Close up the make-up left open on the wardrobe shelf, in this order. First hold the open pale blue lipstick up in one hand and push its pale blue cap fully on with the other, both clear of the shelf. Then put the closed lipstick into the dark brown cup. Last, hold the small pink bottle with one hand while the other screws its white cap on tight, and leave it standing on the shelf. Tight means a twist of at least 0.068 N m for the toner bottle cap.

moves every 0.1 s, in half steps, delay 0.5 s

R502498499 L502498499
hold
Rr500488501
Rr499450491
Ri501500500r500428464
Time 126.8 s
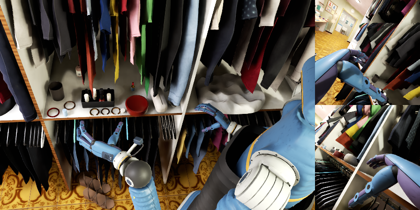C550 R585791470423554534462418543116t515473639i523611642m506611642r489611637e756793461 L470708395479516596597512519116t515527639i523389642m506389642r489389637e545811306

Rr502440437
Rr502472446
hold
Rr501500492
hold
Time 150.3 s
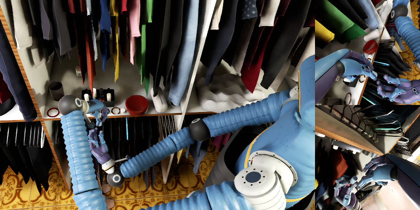C550 R457778433485411542426538555032t515518645i524565642m506565642r491531570e584787452 L458763438509600504443508418014t514472645i524445641m506441642r490464557e482751314

hold
hold
L505496503
hold
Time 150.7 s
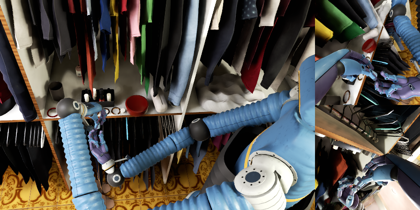C550 R457778433485411542426538555032t515518645i524565642m506565642r491531570e584787452 L457765436509600504443508418014t514473644i524445641m506441642r490464557e483751312

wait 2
R504488505i500499500m500499500e491490505
R507480508502500499500t500506500i500497499m500497499r500500499e489484520
R508470512501500498500t500501500i500499500m500499500r499500500e488480531
R508464512t500499500m500501500r500500501e492482530
R506466513r500500501e490484522
R506478506e489486512
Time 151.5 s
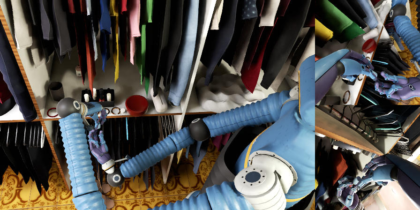C550 R457778433485411542426538555032t515518645i524565642m506565642r491531570e584787452 L457765436509600504443508418014t514473644i524445641m506441642r490464557e483751312

R504486501e490488501
hold
hold
Ri500499500m500498500
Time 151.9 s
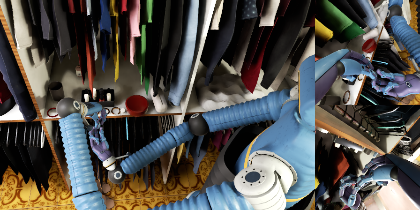C550 R457773436484411542426539555029t515520645i524564642m506563642r491531570e583784460 L457765436509600504443508418014t514473644i524445641m506441642r490464557e482751312

Rt500504500i500495500m500495500
Rt500508499i500492500m500492500
Rt500511499i500495500m500495500
Rt500504500i500495500m500499500
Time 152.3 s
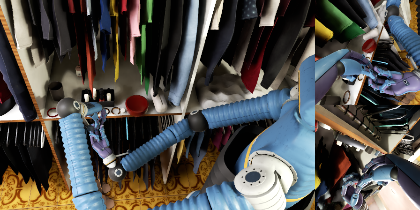C550 R458770436484411542426539555031t515518645i524564642m506565642r491531571e582782463 L457765436509600504443508418014t514473644i524445641m506441642r490464557e483751312

Ri500498499m500497498
Rt500507500i499495498m500493497r500500497
Rt501512500i499495498m500493497r500500496
hold
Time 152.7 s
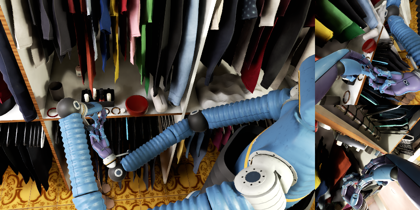C550 R458770436484410542426539555020t515523644i524558642m506559643r491531571e582782462 L457765436509600504443508418014t515473644i524445642m506441642r490464557e483751312

Rt501511500i499495498m500493497r500501496
Ri499494498r500501496
hold
Rr500501497
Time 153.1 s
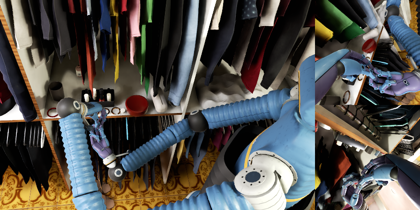C550 R458770436484410542426539555017t515525644i524557642m506558642r491531569e582782462 L457765436509600504443508418014t515473644i523445642m506441642r490464557e483751312

hold
Rr500501497 Lt500495500i500501500m500505498
Rr500501497 Lt500499500i500500501m500501500
Lt500501500i500499500m500499500
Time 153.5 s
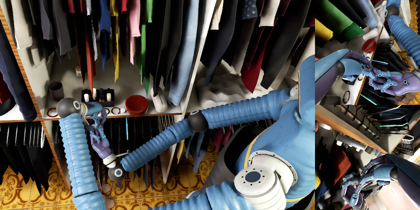C550 R458770436484410542426539555016t515526645i524556642m506558642r491532564e582782462 L457765436509600504443508418014t515473644i523445642m506441642r490464557e483751312

Rm500493498r500501498
Lt500501500i500499499m500499499
Lt500502500i500499500
Lt499506500i500495500m500495500r500500501
Lt499508500i500493500r500502506
Lt500505500m500497500r501504508
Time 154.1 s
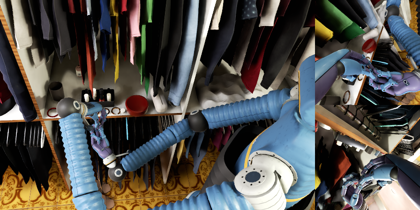C550 R458770436484410542426539555016t515526645i524556642m506558642r491534559e582782462 L457765436509600504443508418017t515473644i524444642m506440643r490464557e483751312

Li500498500m500501500r501504508
L502492501r501502506
L503484503r500501505
L504472507t500501500i500499500m501499500
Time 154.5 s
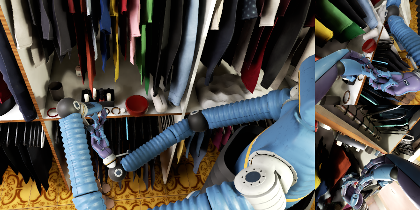C550 R458770436484410542426539555016t515526645i524556642m506558643r491535558e582782462 L457765436509600504443508418021t515476644i524441642m506438642r490464557e483751312

L503460511502500499500
L494460521508494498500t500503500i500497501m500497500
L476470532513488496500
L456490542519482494500i500498500e503512518
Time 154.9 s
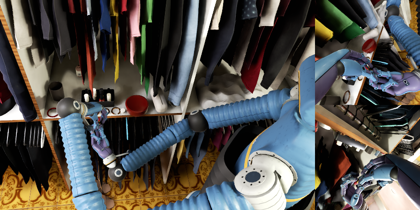C550 R458770436484410542426539555016t515526645i524556642m506558643r491535558e582782462 L457765436509600504443508418030t515481644i524436642m506436642r491468567e482751312

L437510548525476492500
L425524548527474492500
L419530543525476492500
Rt502510500r500501499 L415530538522480496500
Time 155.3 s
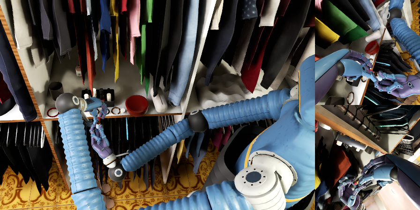C550 R458770436484410542426539555016t515526645i524556642m506558643r491535558e582782462 L456758439510599506444511418032t515482644i524435642m506434642r491469570e481749315

L414530532518484497500
L414530528518486497500
L414530526516486497500
L420528524514486498500e501500552
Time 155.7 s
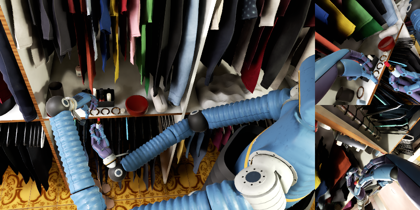C550 R458770436484411542426539555016t515526645i524556642m506558643r491535558e582782462 L441761450513596526461529413036t515484644i524433642m506433643r491469570e483755321

L428524524512488498500e499496552
L443518519510490499500e499496546
L464512513508492500500e500498535
L481502506
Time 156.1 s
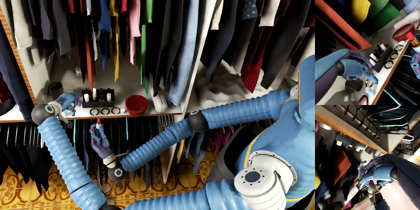C550 R458770436484411542426539555016t516526645i524556642m506558643r491536557e582782462 L422767458513591540472542414036t515484644i524433642m506433643r491469570e484758331

hold
hold
hold
hold
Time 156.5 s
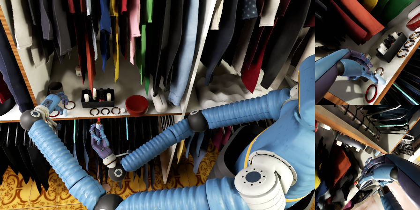C550 R458770436484411542426539555016t516526645i524556642m506558643r491536557e582782463 L408773462512587548480550416036t515484644i524433642m506433643r491469570e484758339

L509502502494500502500t500501500
L515508502488500502500t500499500i500501500m500501500
L521514502480500504500
L524518503475500508500
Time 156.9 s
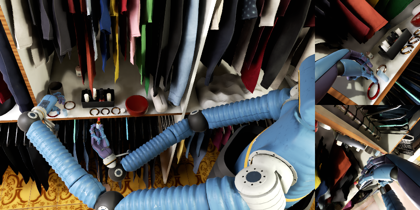C550 R458770436484410542426539555016t516526645i524556642m506558643r491536557e582782462 L406773463511586550481551416036t515484644i524433642m506433643r491469570e484757340

L520516504477500507500
L511510503485500505500
L507504502492500502500
hold
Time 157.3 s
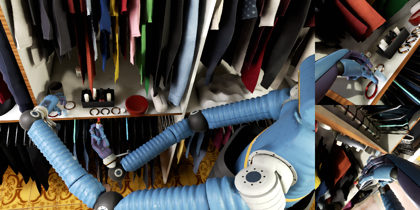C550 R458770436484410542426539555016t516526645i524556642m506558643r491536557e582782462 L408775463510589545480546413035t515484644i524433642m506433642r491469570e484757339

hold
L502494499t500498500i500502500m500502500
Lt500495500i500505500m500506500
Lt500491500i500508500m500509500
